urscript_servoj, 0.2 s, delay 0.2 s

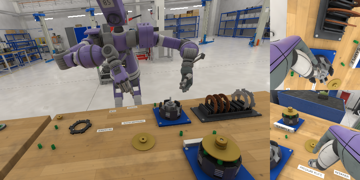R joints 99 28 -82 106 46 -70 89, 533 47 169, 0 37 -93, 100 0 0, 9, tips 15 29 124, 15 64 126, 6 44 74, -10 40 66. L joints 8 74 6 115 81 -53 155, 476 327 128, 73 -62 -27, 13 -27 95, 4, tips 15 -33 125, 15 -61 126, 7 -44 74, -10 -40 66. Torso joints 470. Base. Camera 1115 47 440, -91 2 -41, 7 99 -9
servoj([1.7284, 0.4847, -1.4226, 1.8520, 0.8094, -1.2146, 1.5554]) # right
rq_move(230) # right
set_thumb([0.015, 0.029, 0.124]) # right
set_index([0.015, 0.064, 0.126]) # right
set_middle([0.006, 0.044, 0.074]) # right
set_ring([-0.010, 0.040, 0.066]) # right
servoj([0.1319, 1.2949, 0.1056, 2.0109, 1.4111, -0.9188, 2.7057]) # left
rq_move(244) # left
set_thumb([0.015, -0.033, 0.125]) # left
set_index([0.015, -0.061, 0.126]) # left
set_middle([0.007, -0.044, 0.074]) # left
set_ring([-0.010, -0.040, 0.066]) # left
set_torso([0.470])
set_base([0.000, 0.000, 0.0000])

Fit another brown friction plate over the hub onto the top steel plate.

rq_move(231) # right
set_middle([0.006, 0.044, 0.075]) # right
set_ring([-0.010, 0.040, 0.067]) # right
servoj([0.6982, 1.2683, -0.2805, 1.8783, 1.3472, -1.3176, 2.5824]) # left
rq_move(243) # left
set_base([0.000, 0.000, 0.0001])
